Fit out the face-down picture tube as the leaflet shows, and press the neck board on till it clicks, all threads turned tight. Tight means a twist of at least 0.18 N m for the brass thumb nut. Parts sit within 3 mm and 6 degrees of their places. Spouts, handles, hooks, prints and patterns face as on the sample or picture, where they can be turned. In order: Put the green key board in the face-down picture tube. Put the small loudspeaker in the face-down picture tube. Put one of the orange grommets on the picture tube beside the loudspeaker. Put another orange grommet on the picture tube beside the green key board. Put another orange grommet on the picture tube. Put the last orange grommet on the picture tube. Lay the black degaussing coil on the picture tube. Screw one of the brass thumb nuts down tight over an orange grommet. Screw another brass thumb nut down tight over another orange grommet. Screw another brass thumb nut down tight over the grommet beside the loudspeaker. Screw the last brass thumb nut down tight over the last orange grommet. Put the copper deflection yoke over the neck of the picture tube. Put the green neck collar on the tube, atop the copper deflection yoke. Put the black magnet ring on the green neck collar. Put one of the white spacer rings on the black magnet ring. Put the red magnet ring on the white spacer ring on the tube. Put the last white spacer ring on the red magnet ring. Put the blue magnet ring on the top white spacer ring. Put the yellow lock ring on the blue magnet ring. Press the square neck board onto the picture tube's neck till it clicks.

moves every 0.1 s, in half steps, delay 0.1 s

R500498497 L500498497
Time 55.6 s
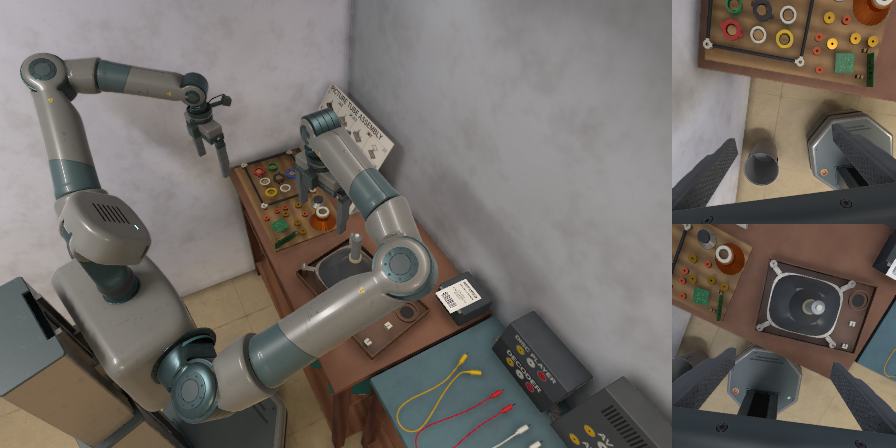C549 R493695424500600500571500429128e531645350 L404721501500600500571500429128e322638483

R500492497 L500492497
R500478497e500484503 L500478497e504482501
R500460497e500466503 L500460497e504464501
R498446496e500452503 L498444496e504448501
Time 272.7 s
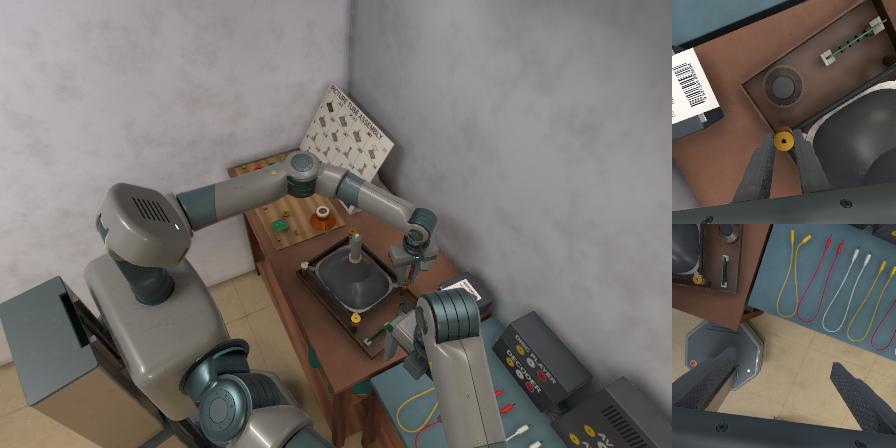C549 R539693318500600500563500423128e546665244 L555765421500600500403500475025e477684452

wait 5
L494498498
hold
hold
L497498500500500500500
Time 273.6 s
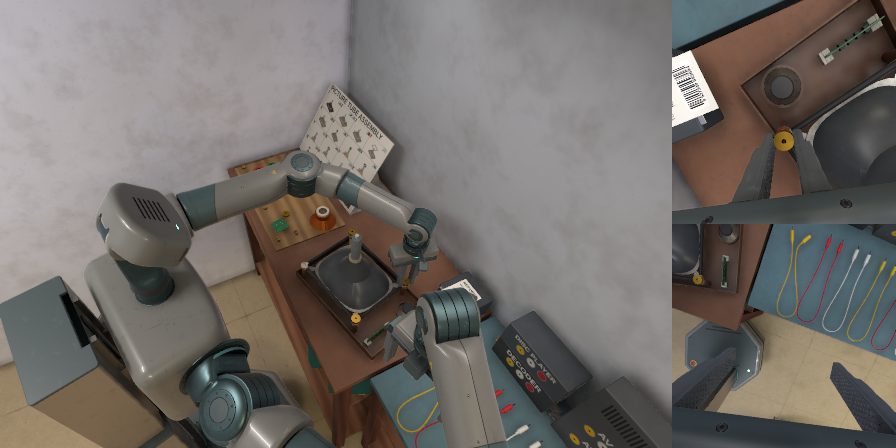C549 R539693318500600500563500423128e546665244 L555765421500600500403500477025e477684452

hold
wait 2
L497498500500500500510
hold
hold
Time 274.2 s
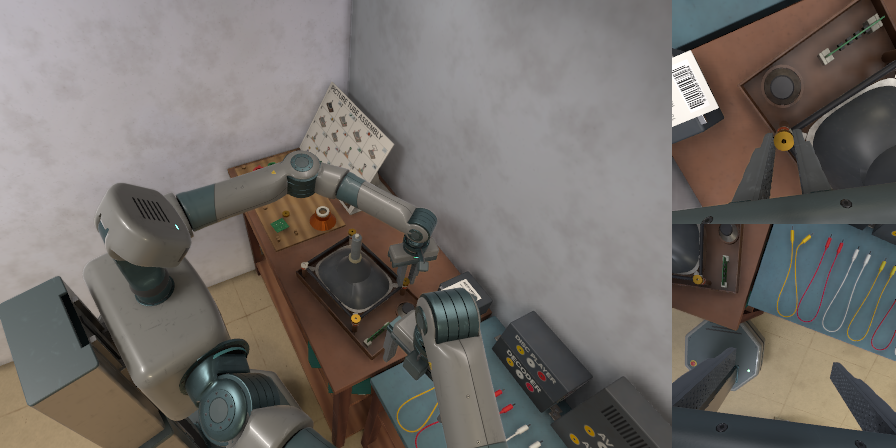C549 R539693318500600500563500422128e546665244 L555765421500600500403500477035e477684452

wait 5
L497496500498502499500
L497496500498504499500
hold
L497498500
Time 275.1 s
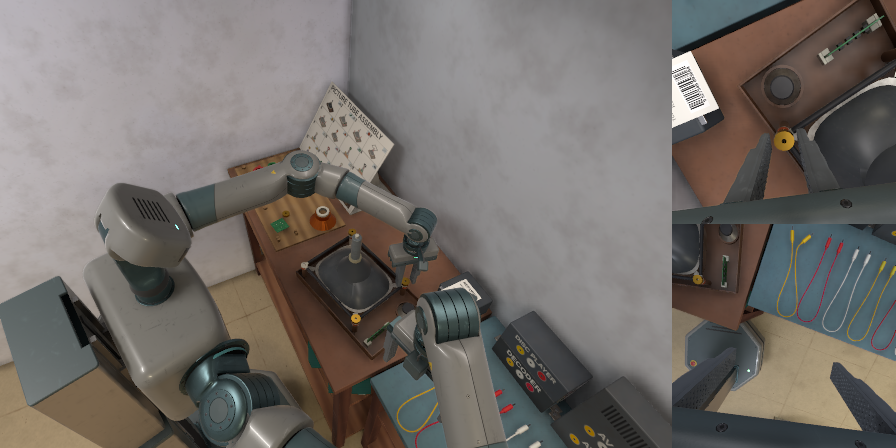C549 R539693318500600500563500423128e546665244 L555765421500600500403500478035e477684452

hold
hold
L497482500
L493464502500498500500
L482448524500494500500
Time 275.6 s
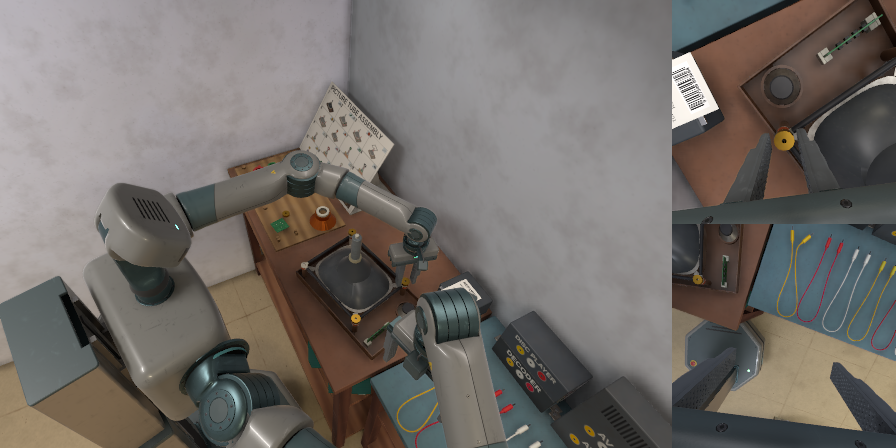C549 R539693318500600500563500423128e546665244 L555765421500600500402500478035e476684452

L467444550500488500500
L454452575500474500500e456468562
L444466585500464500500e449470569
L442480584500456500500
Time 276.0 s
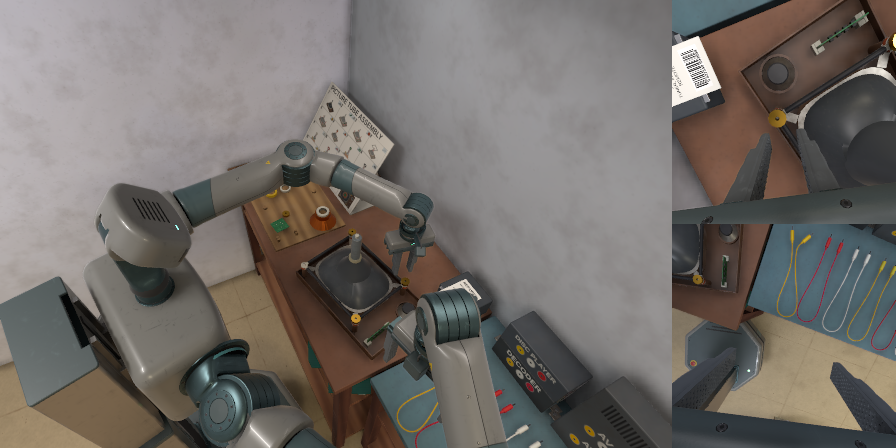C549 R539693318500600500563500423128e546665244 L551756428500600500404500471035e472679459

L444488575499454502500
L444492568499454502500
L445496564499454502500
L443498563500452500500
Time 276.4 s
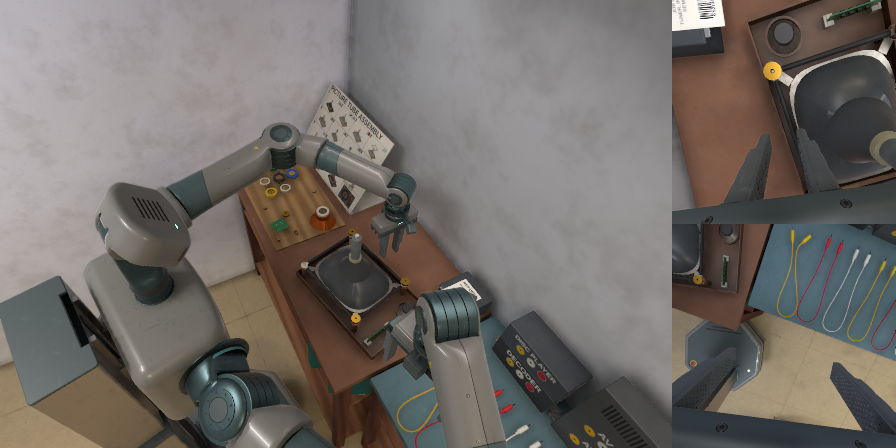C549 R539693318500600500563500423128e546665244 L542753442500600500415500447035e462675471

L442500564500452500500e451492546
L441500563500452500500
L439500562500454500500
L439502559500454500500
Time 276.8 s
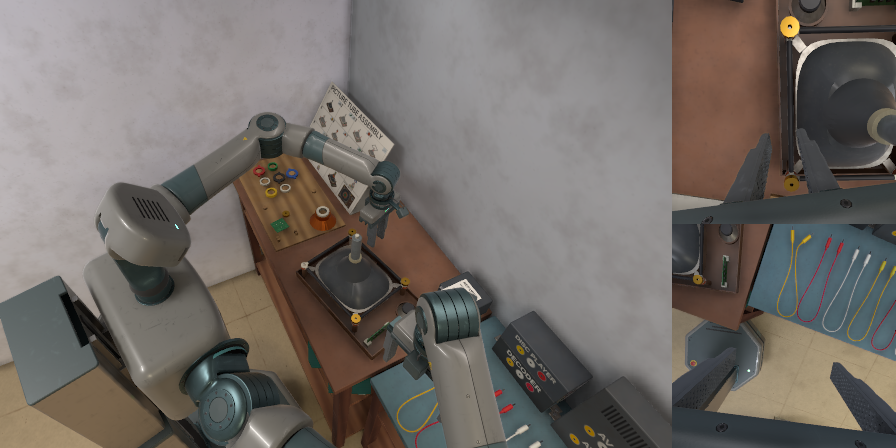C549 R539693318500600500563500423128e546665244 L532754453501600500434500425035e452674481

L437502558499454502500
L435504557499452502500
L435504557499452502500e441496536
L434506555502454501500
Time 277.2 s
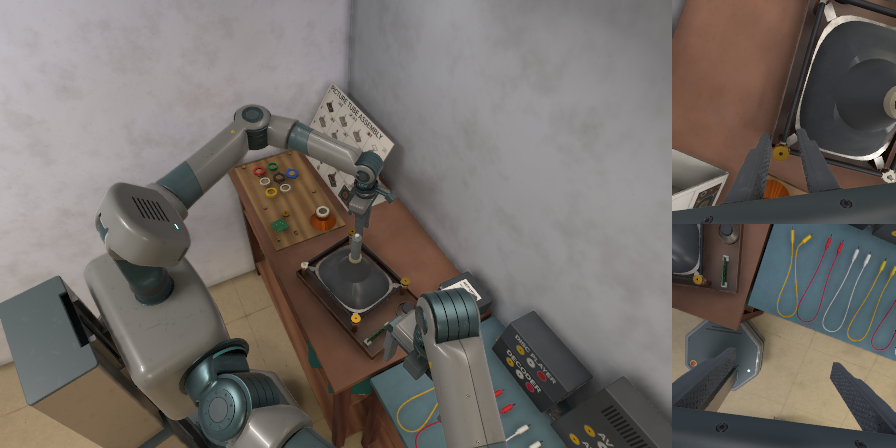C549 R539693318500600500563500423128e546665244 L522754463501600500458500409035e441674489

L433506553502454501500
L433508550500454500500
L432508551500452500500
L430510550500452500500
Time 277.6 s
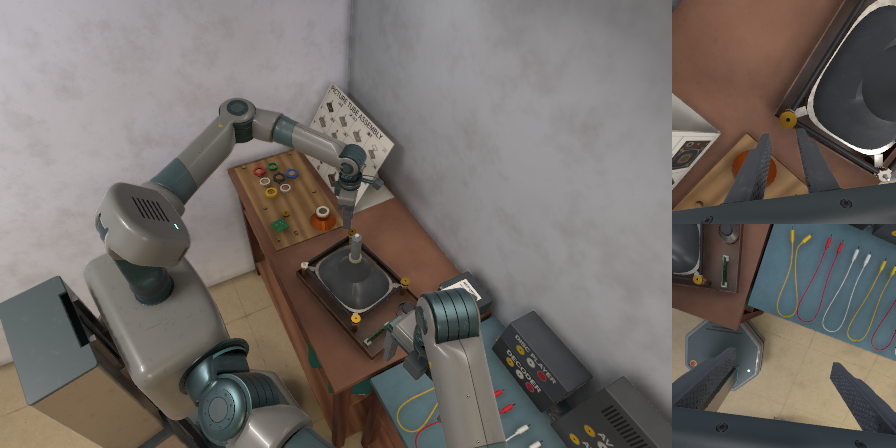C549 R539693318500600500563500423128e545665244 L509756474501600500489500401035e426673496

L430512547499454502500e434500525
L428512546499454502500
L428510546500454500500
L426512542500454500500
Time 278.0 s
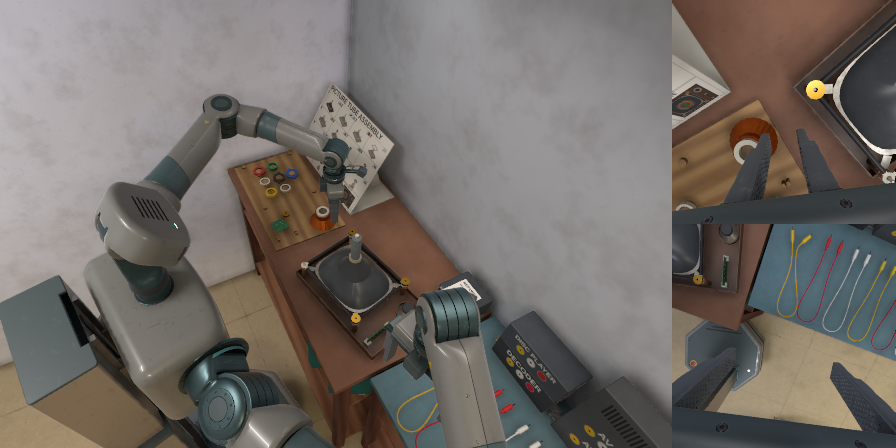C549 R539693318500600500563500422128e545665244 L497758482500600500518500402035e414674501

L426514542500454500500
L426514539500452500500
L427516538500452500500e433508513
L425516537500452500500e433502510
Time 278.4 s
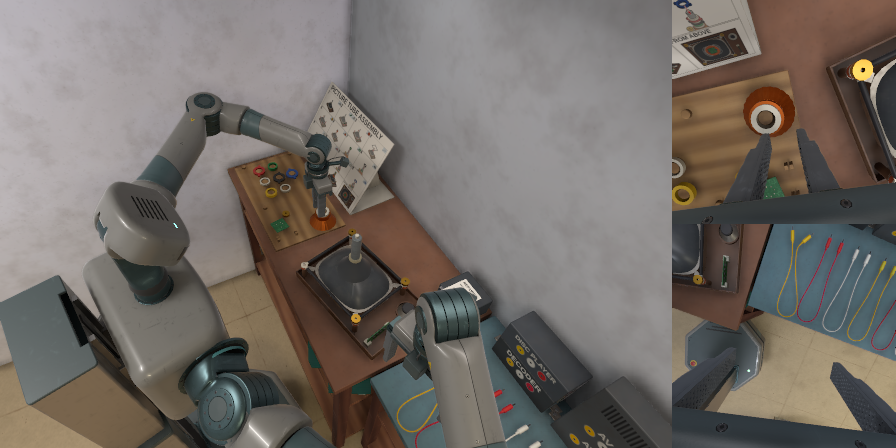C549 R539693318500600500563500422128e545665244 L486760489500600500542500409035e404675503

L424518535500454500500
L419522535500454500500
L416528532499454502500
L412540531499460502500
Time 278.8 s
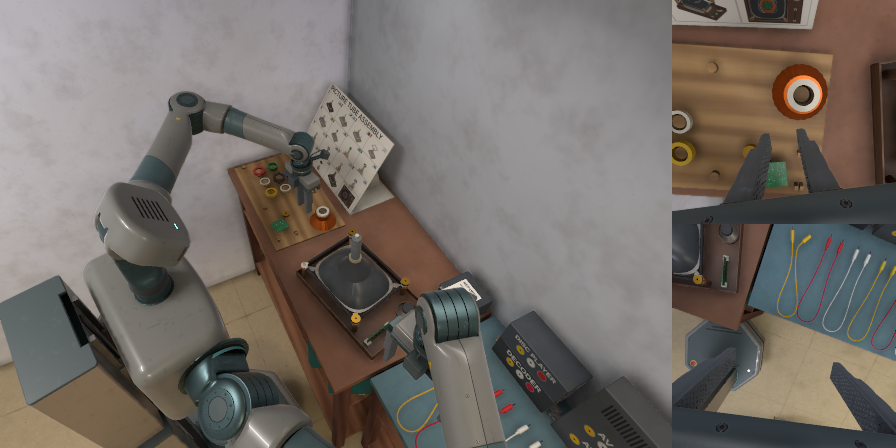C549 R539693318500600500563500423128e545665244 L473764495501600500566500425035e390676505

L413548530500468500500
L432550521500480500500
L457542510500488500500
L482526504
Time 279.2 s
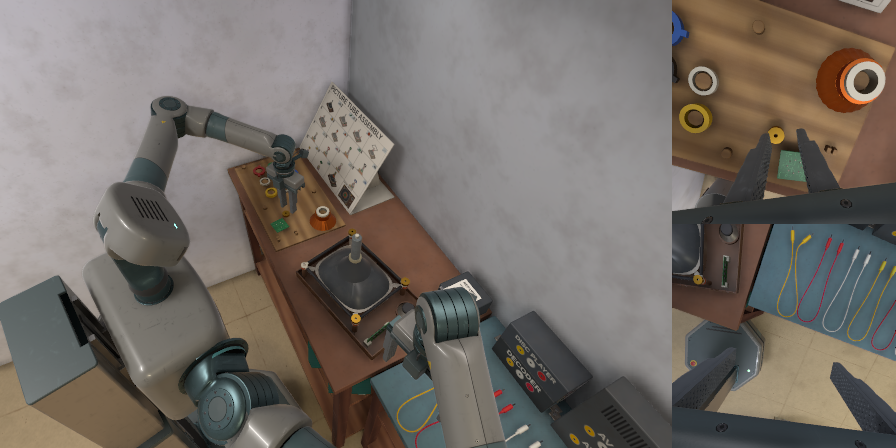C549 R538692318500600500563500423128e545665244 L458773501500600500581500441035e375681505

hold
hold
hold
hold
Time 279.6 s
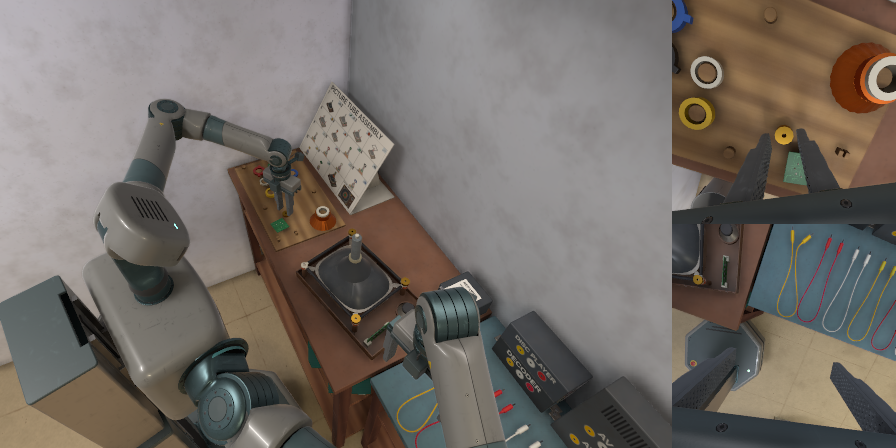C549 R539693318500600500563500423128e546665244 L456775501500600500582500442035e375682505

L498498499
hold
L500500497
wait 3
L500508500
L499518502
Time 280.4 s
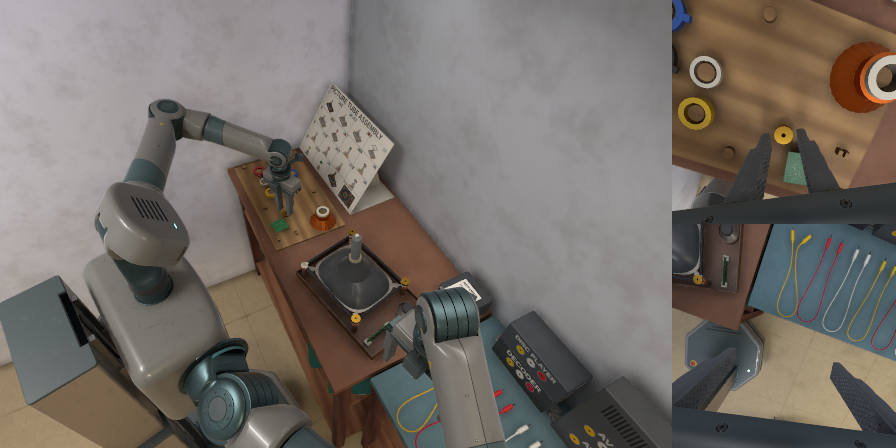C549 R539693318500600500563500423128e546665244 L457775501500600500582500442035e375682505

L499524502
L499522502e514504501
L498514499
L498506499
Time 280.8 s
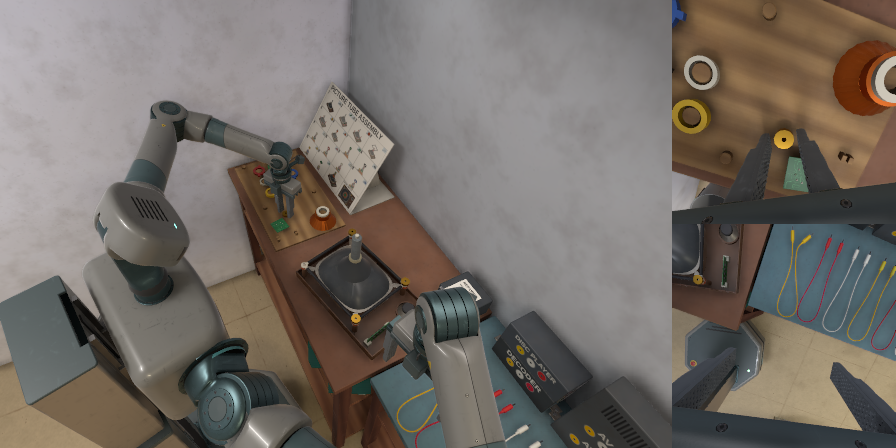C549 R539693318500600500563500422128e546665244 L457779501500600500582500442035e376683505

hold
hold
L498498499500500500484
hold
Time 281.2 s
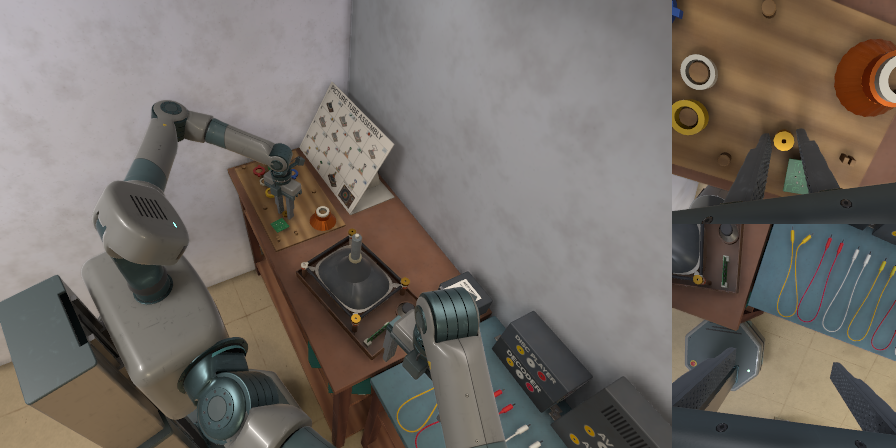C549 R539693318500600500563500422128e545665244 L457780501500600500582500442035e377683505

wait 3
L498498499500500500490
hold
hold
L500486500
L500470497
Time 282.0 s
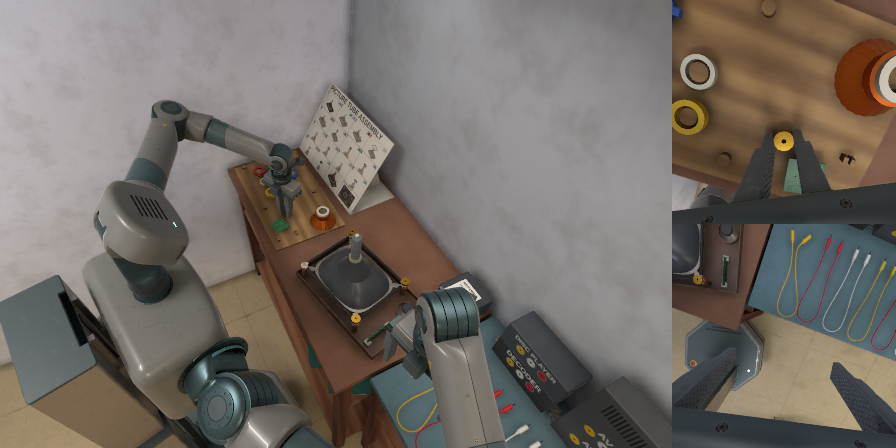C549 R539693318500600500563500423128e545665244 L457780501500600500582500442025e377683505

L502450487500498500500
L507436468500494500500
L518432439500484500500
L528436409500476500500
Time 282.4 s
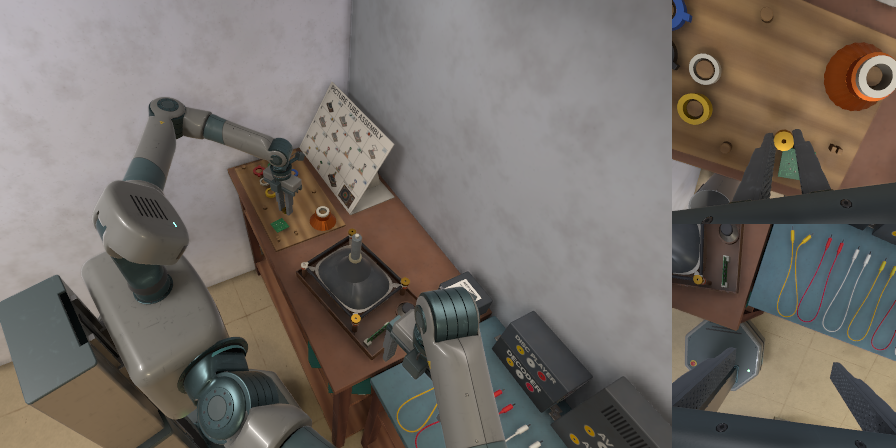C549 R538693318500600500563500423128e545665244 L458771498500600500583500444025e376681505

L535444389500468500500e556468499
L537452380500464500500
L537458378499462502500
L536462375499462502500
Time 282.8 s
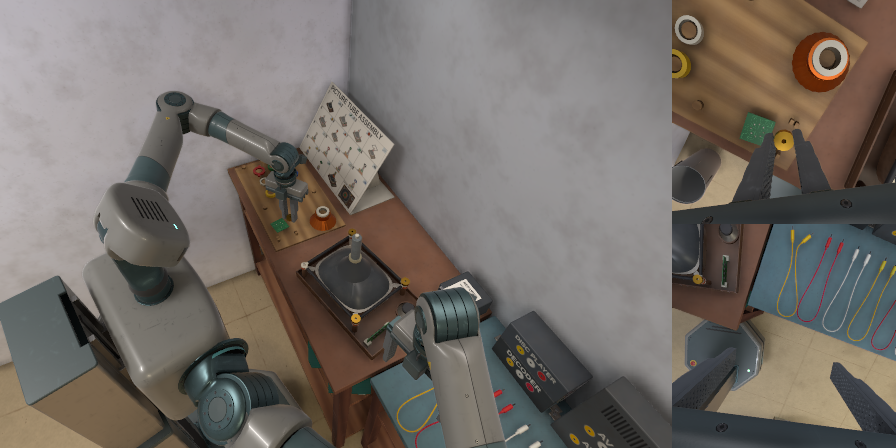C549 R539693318500600500563500423128e546665244 L464762479500600501592500461025e384675505

L537466373497462500500
L539472372498462499500e601476485
L539476372498462499500e612478477
L539484374498462499500e617482470
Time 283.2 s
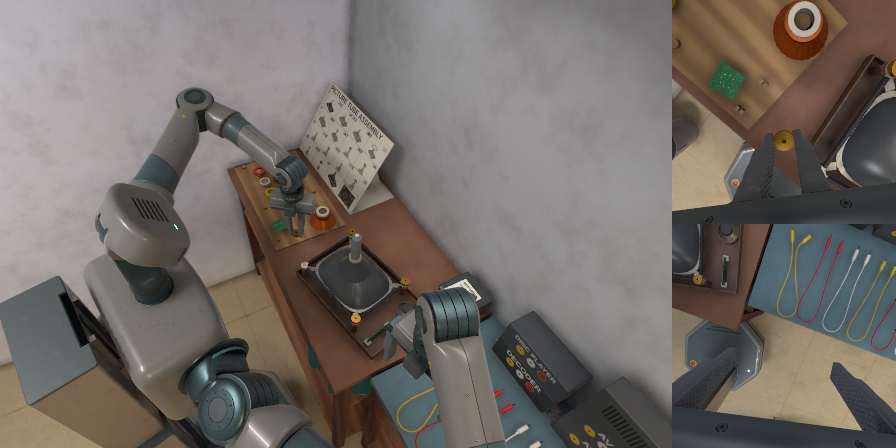C549 R539693318500600500563500423128e546665244 L471756457500600501599500483025e400671503

L534500388498470499500e608494469
L527514408498480499500
L516526442498490499500
L506528472
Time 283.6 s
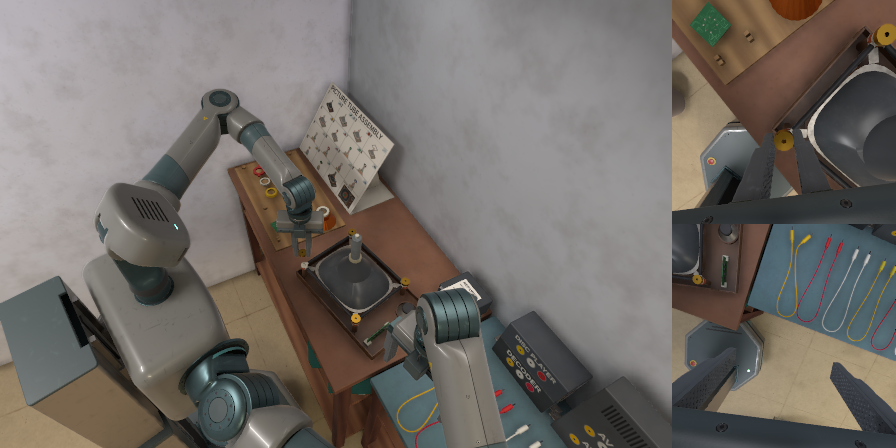C549 R539693318500600500563500423128e546665244 L477757438500600501600500500025e419669498

L498520493
hold
L497502500
hold
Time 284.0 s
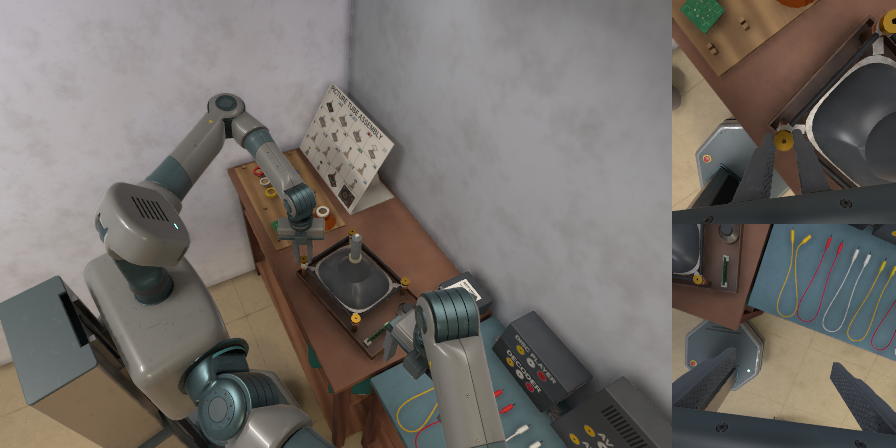C549 R539693318500600500563500423128e546665244 L477760437500600500600500501025e422672498

hold
L497504500
L497508500
L497512500
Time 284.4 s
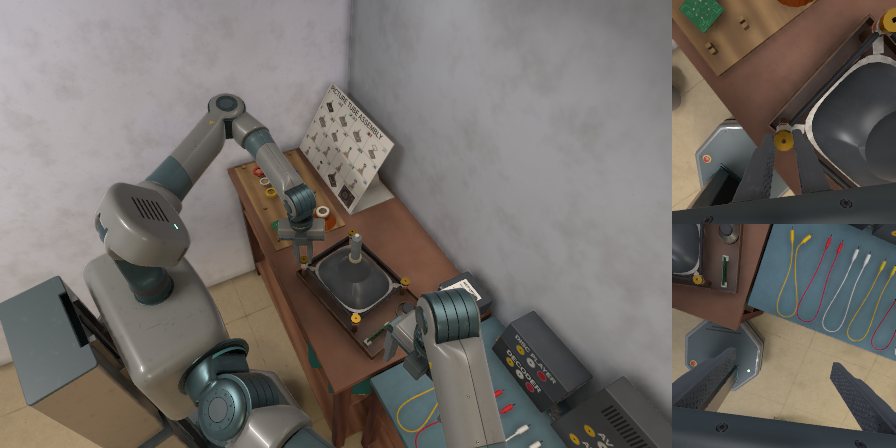C549 R539693318500600500563500422128e545665244 L478761436500600500600500501025e423672497

L499512502
L499514502
L499512502
L498508499
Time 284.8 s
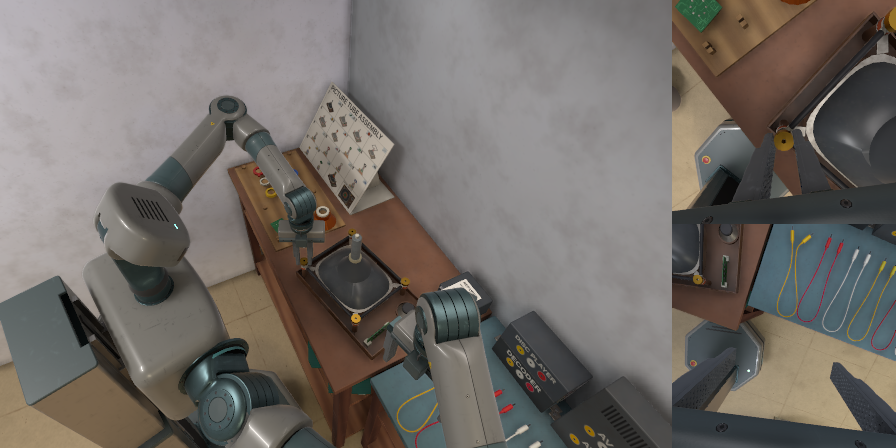C549 R539693318500600500563500423128e546665244 L478764437500600500600500501025e423674498

hold
hold
hold
L498500499500532500500
L498500499500566500500
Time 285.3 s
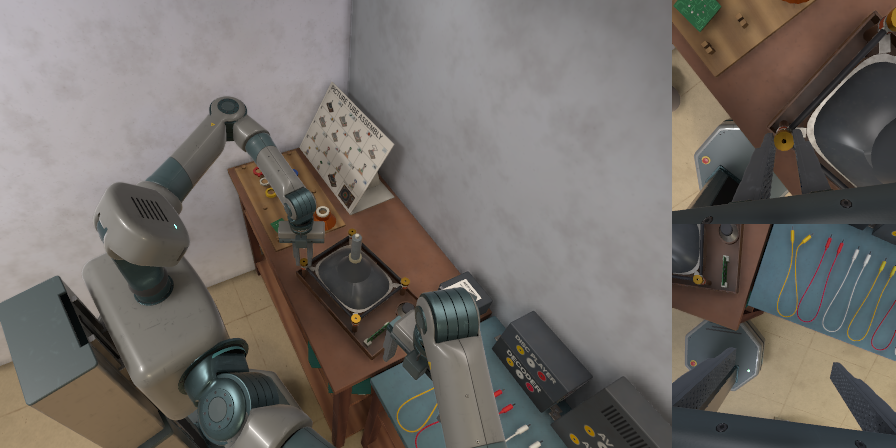C549 R539693318500600500563500423128e546665244 L477764437500600500600500500025e423674498

L498502499500602500500e504494498
L498502499500622500500
L498502499500634500500
L498502499500638500500e505494496
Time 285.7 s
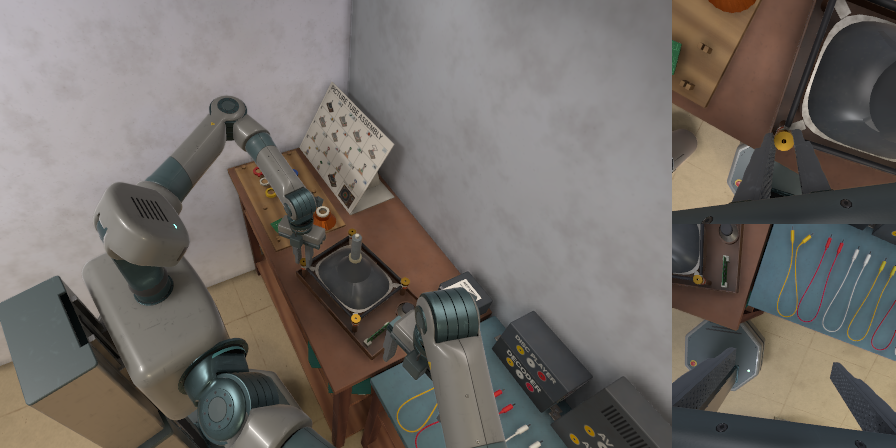C549 R539693318500600500563500423128e546665244 L477764437500600500588500452025e423673497

L498502499500640500500
L498502499500640500500
L498502499500640500500
L498502499500640500500e504494498
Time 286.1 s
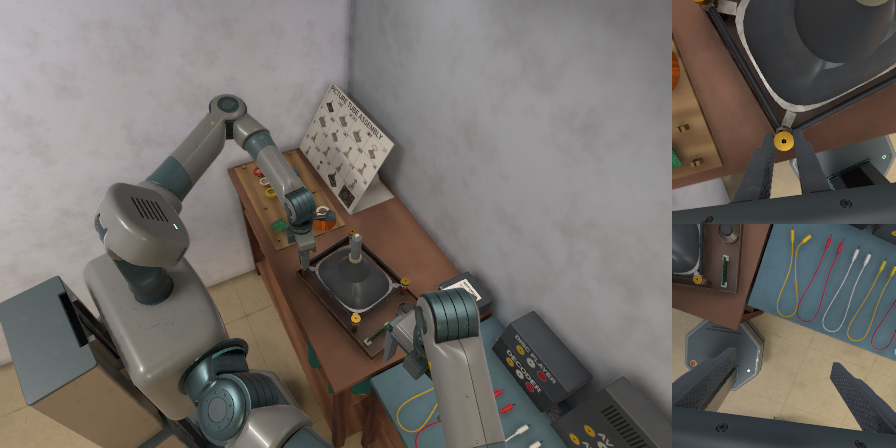C549 R539693318500600500563500422128e546665244 L477764437500600500524500403025e423672497

L498502499500640500500
L498502499500640500500
L498502499500638500500
L498502499500638500500e504496498
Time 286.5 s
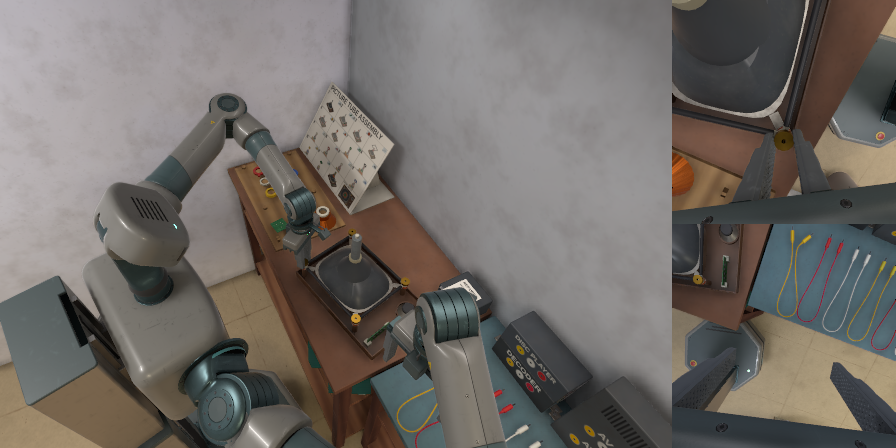C549 R539693318500600500563500423128e546665244 L477764437500600500444500417025e423671497

L498502499500638500500
L498502499500640500500
L498502499500640500500e504496498
L498502499500640500500
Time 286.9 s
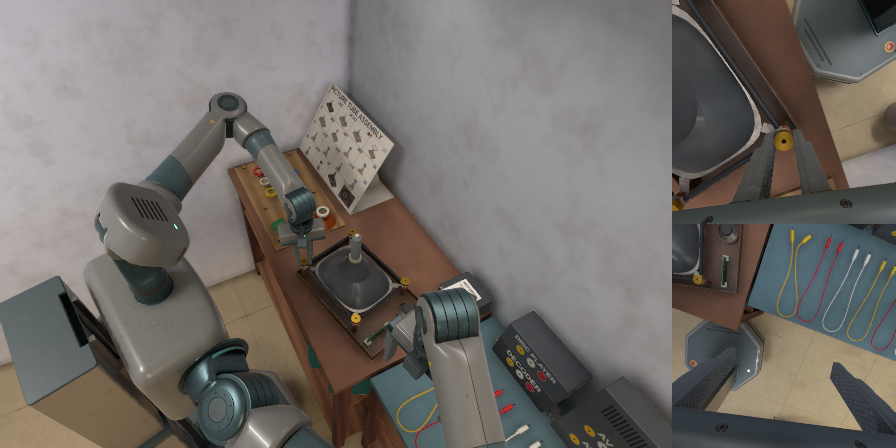C549 R539693318500600500563500423128e546665244 L477764437500600500401500486025e424671497

L498502499500640500500
L498502499500640500500e504496498
L498502499500640500500
L498502499500638500500
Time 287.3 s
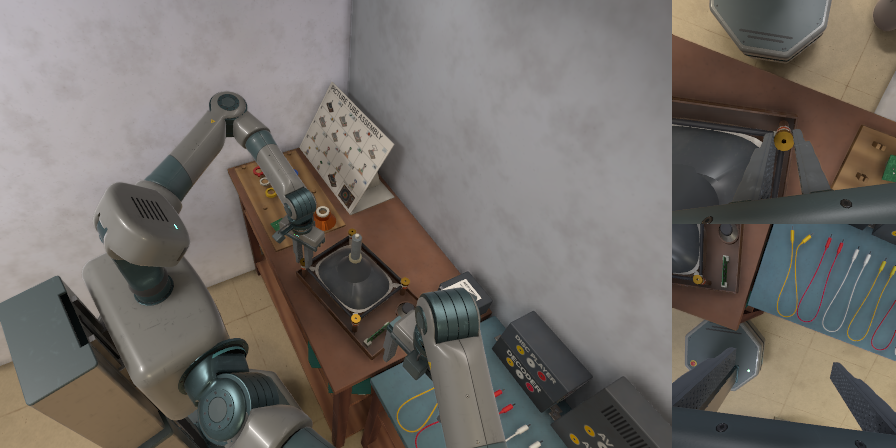C549 R539693318500600500563500423128e546665244 L478764437500600500423500564025e424670497

L498502499500638500500e504496498
L498502499500636500500
L498502499500626500500
L498502499500608500500
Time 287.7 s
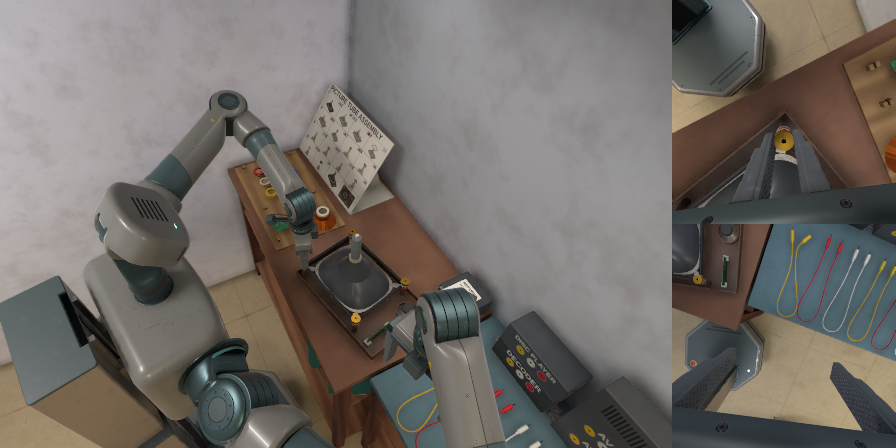C549 R539693318500600500563500423128e546665244 L478764437500600500505500600025e424668496

L498502499500572500500
hold
hold
hold
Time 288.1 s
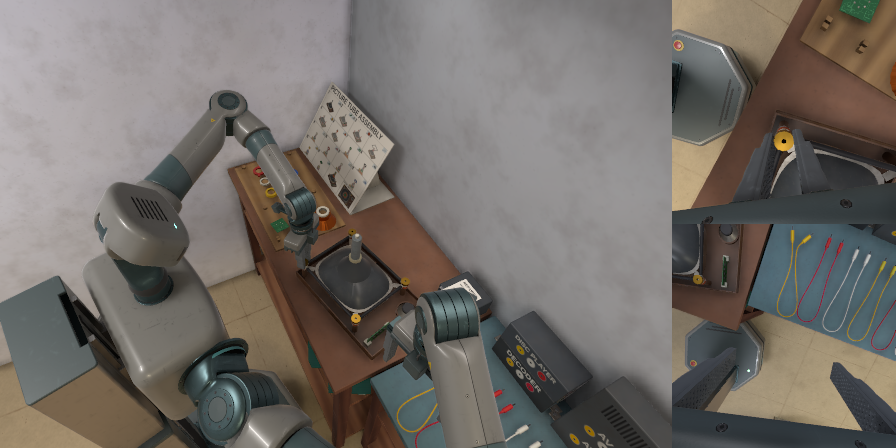C549 R539693318500600500563500423128e545665244 L478764437500600500543500590025e424669496

hold
L497498500
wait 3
L498500499500462500510
L498502499500422500509
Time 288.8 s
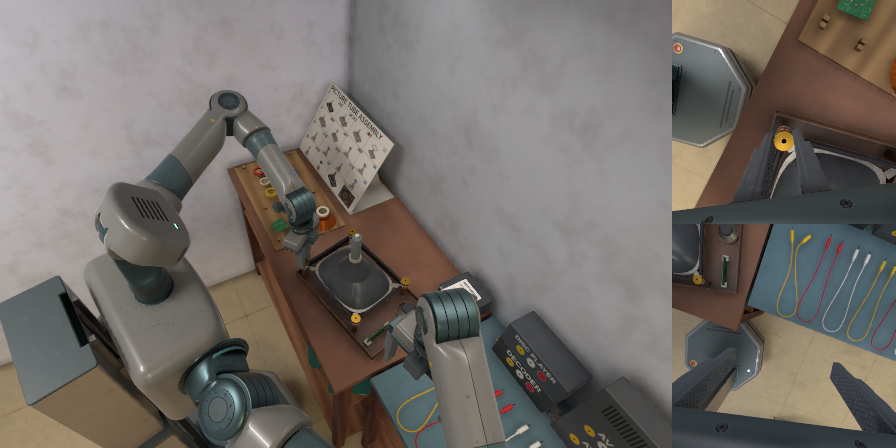C549 R539693318500600500563500422128e545665244 L478764437500600500544500590025e424669496

L498502499500386500500e502506501
L497500500500372500500
L497498500500364500500
L497498500500362500500e500506500
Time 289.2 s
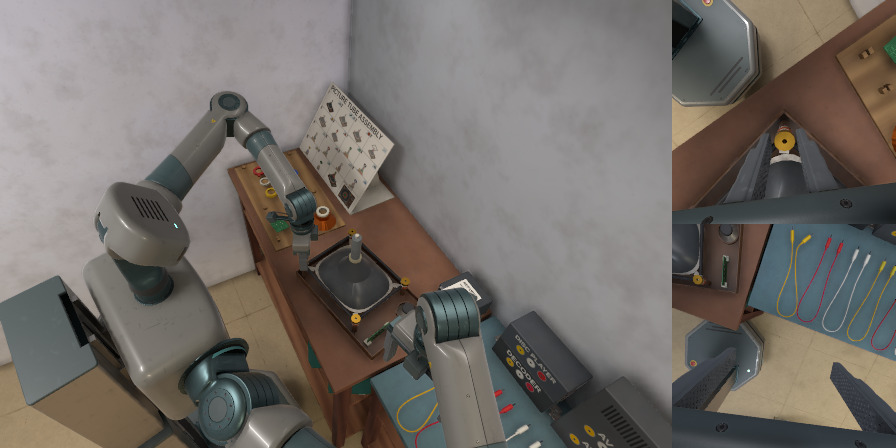C549 R539693318500600500563500423128e545665244 L478764437500600500488500599034e424670497

L497498500500362500500
L497498500500362500500
L498498499500362500500e499506502
L498500499500362500500
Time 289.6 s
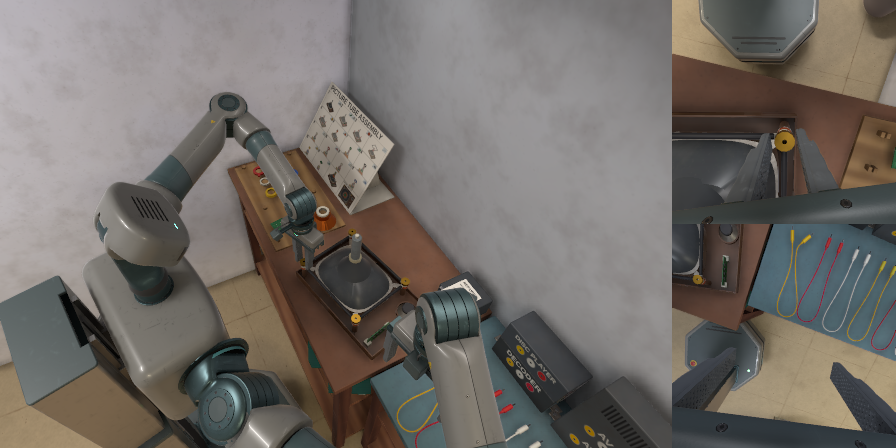C549 R539693318500600500563500423128e545665244 L478764437500600500419500558034e424671497

L498500499500362500500
L497498500500362500500e500504500
L497498500500362500500
L497498500502364501500
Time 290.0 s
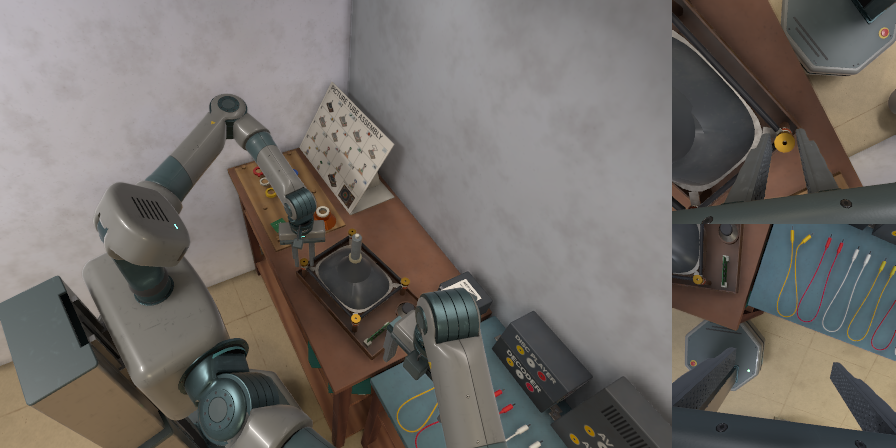C549 R539693318500600500563500423128e545665244 L478764436500600499402500479034e423672497

L497500500500364500500
L497500500500362500500e499504502
L497498500500362500500
L497498500500362500500
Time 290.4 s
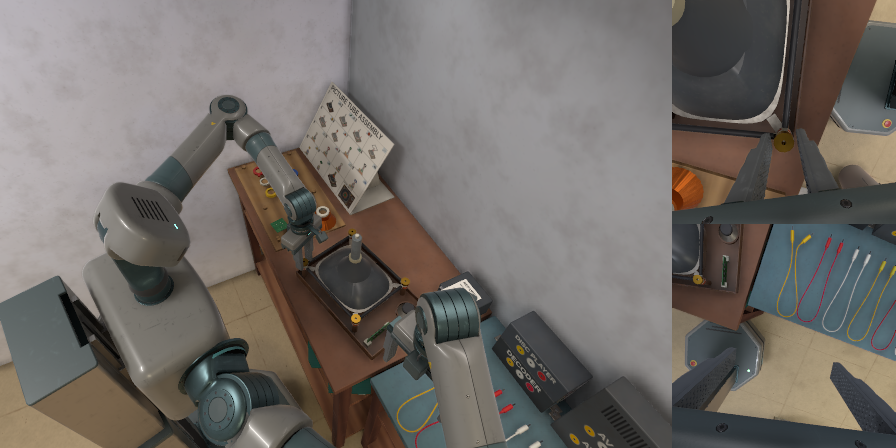C549 R539693318500600500563500423128e546665244 L478765437500600500450500414034e423673497

L497498500500362500500
L497498500500362500500e499506502
L497498500500362500500
L497498500500362500500
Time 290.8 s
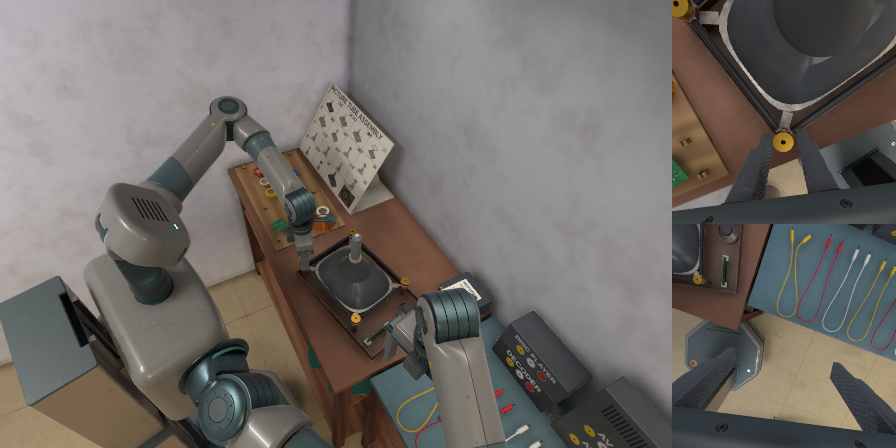C549 R539693318500600500563500423128e546665244 L478764437500600500530500405034e423674498

L497498500500362500500e499506502
L497498500500364500500
L498500499500370500500
L498500499500382500500
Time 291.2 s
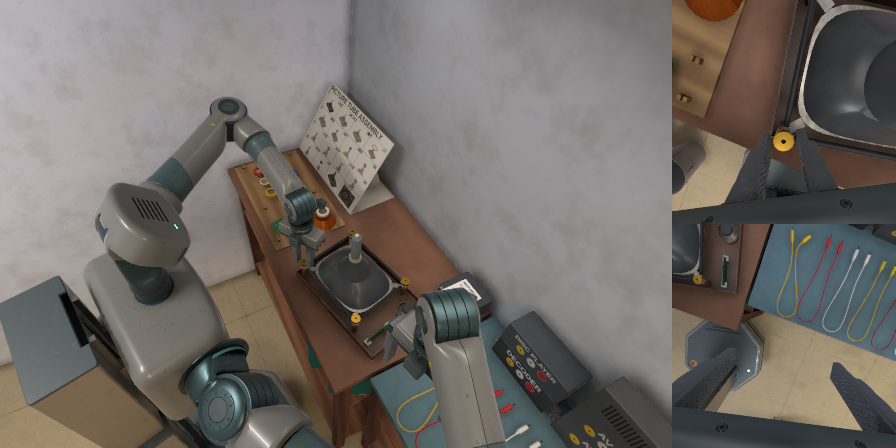C549 R539693318500600500563500423128e546665244 L478764437500600500591500458034e423675498

L497500500500420500500e499502502
L497498500500466500485
L497498500501528498500
L498498499500576497500
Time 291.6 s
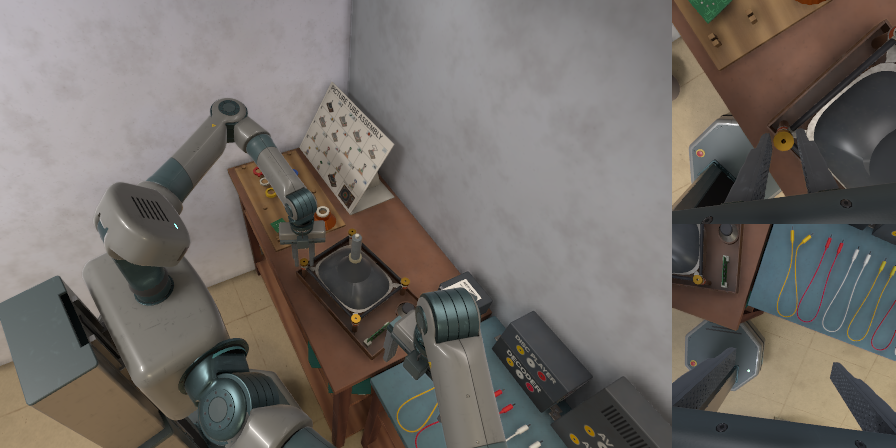C549 R539693318500600500563500423128e546665244 L478764437499600500599501510031e423675498

L498498499498612499500
L500498500498628499500e502494497
L500498500498636499500
L500498500498638499490
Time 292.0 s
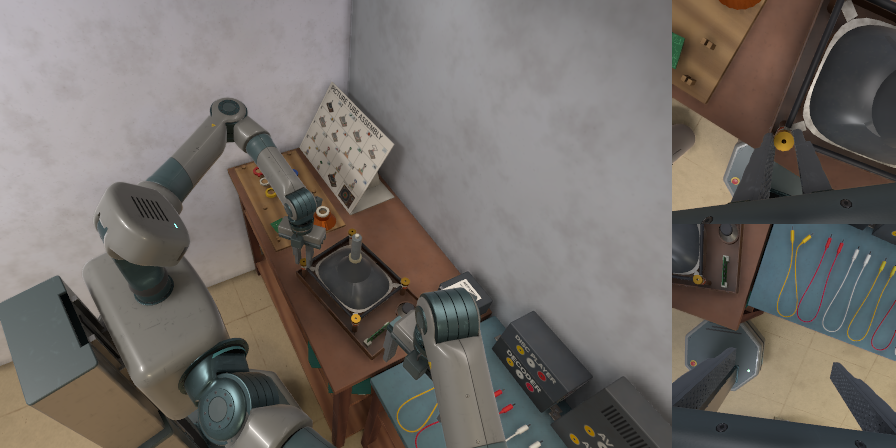C549 R539693318500600500563500423128e546665244 L477764437499600500590501456026e423675498

L500498500498638499500e501494498
L500498500498638499500
L500498500498638499500
L500498500498638499500e497494500
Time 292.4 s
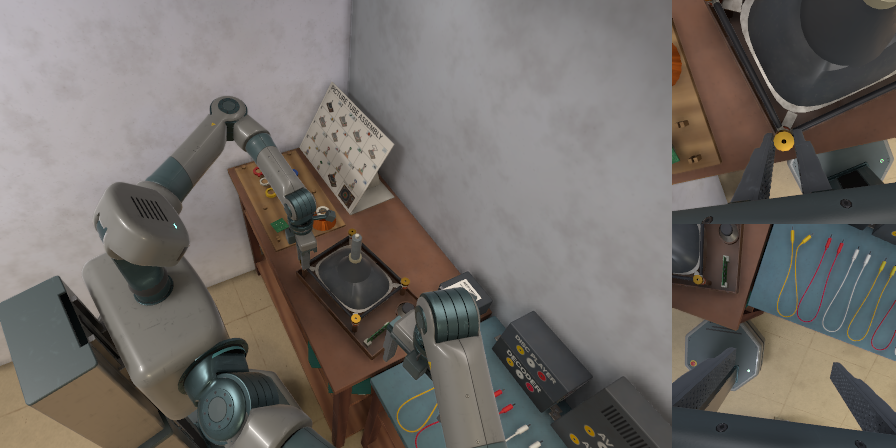C549 R539692318500600500563500423128e546665244 L477764437500600501528501404026e423674497

L498498499498638499500
L500498497498638499500
L500498497499638502500e503494500
L500498497499638502500
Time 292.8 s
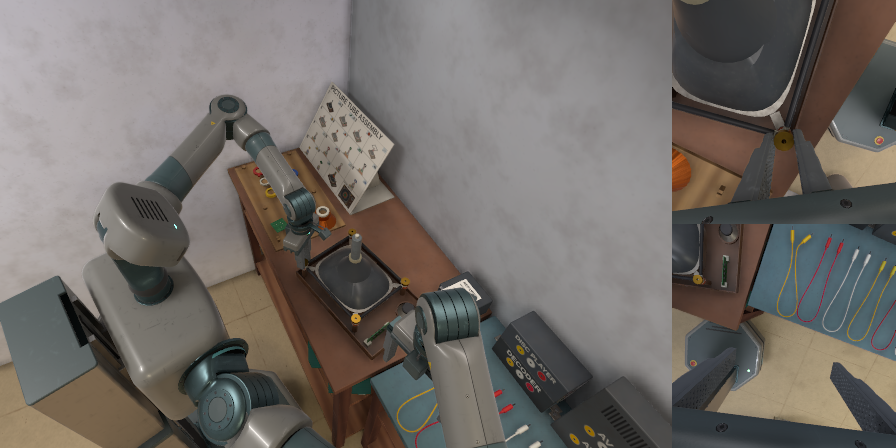C549 R539693318500600500563500423128e546665244 L477764437500600501447501415026e423673497

L500498497499638502500
L500498497499638502500e504494498
L500498497499638502500
L500498497499638502500
